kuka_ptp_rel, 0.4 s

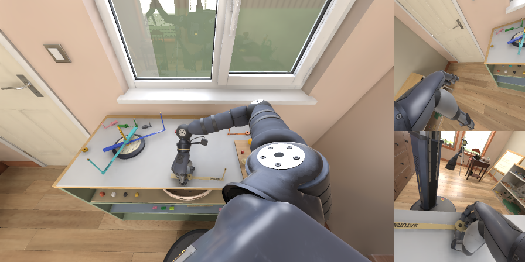R joints 57 61 -86 105 112 -71 -71, 323 -223 6, -30 -8 -95, -32 95 2, 13, tips 17 26 107, 18 64 108, 6 44 74, -10 40 66, -21 39 59. L joints 30 89 6 120 89 -90 30, 414 401 372, 0 0 -100, -100 0 0, 96, tips 15 12 123, 21 -106 124, 4 -106 125, -13 -107 122, -28 -104 102. Torso joints 691. Base. Head -45 46. Camera 107 -57 604, 49 -49 -72, -71 -71 0

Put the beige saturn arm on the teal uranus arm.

R: PTP_REL {A1 0.85, A2 0.40, A3 0.56, A4 0.91, A5 0.44, A6 -0.85, A7 0.98}
R: GRIP(0.0)
R: SET_thumb({thumb_x 0.2, thumb_y 2.1, thumb_z -1.4})
R: SET_index({index_x 1.5, index_y -3.5, index_z -2.2})
R: SET_middle({middle_x 0.1, middle_y 0.0, middle_z -4.9})
R: SET_ring({ring_x 0.1, ring_y 0.1, ring_z -4.3})
R: SET_little({little_x 0.6, little_y 0.0, little_z -3.5})
L: PTP_REL {A1 0.08, A2 -0.48, A3 0.25, A4 0.02, A5 -0.24, A6 -0.52, A7 -0.03}
